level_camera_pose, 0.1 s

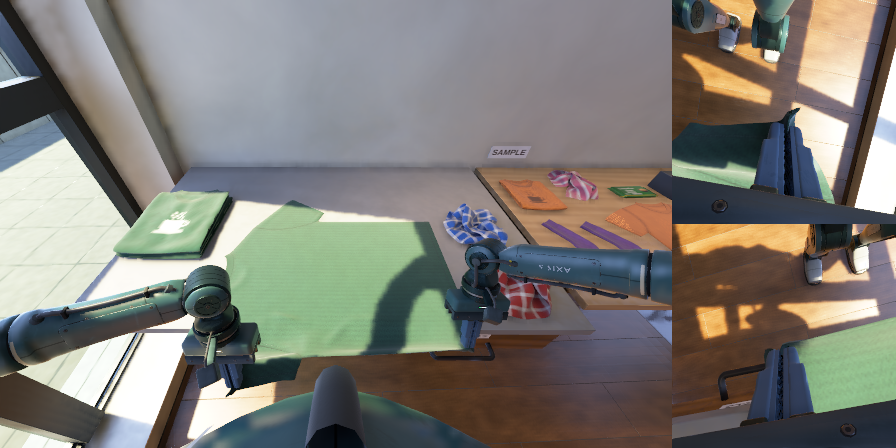R 295 572 258, 0 93 -38, -100 0 0, 2. L -190 532 167, 1 96 -26, -100 1 -1, 3. Base. Head 0 41. Camera 1420, 0 66 75, 100 0 0
R574643314500593462400500500002 L452633292501596474400501499003 B500500500 E500500

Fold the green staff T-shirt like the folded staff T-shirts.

R574643315500593462400500500000 L452632292501596473400500499000
